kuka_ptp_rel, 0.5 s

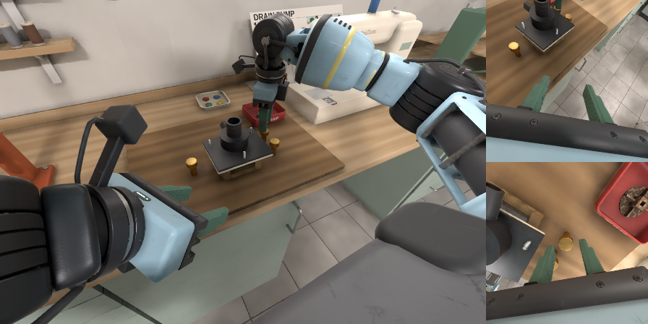R joints 117 46 -79 81 -92 100 -8, 584 -322 982, 0 1 -100, 68 -73 0, 40. L joints 101 16 -60 136 -121 88 46, 361 -66 1062, 36 -64 -68, -88 -48 -1, 56. Torso joints 399. Base. Head -29 45. Camera 188 -39 1307, 63 -34 -70, -48 -88 0

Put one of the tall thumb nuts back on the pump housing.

R: PTP_REL {A1 -2.22, A2 0.44, A3 -0.49, A4 0.94, A5 -0.97, A6 -2.22, A7 -8.10}
R: GRIP(36.0)
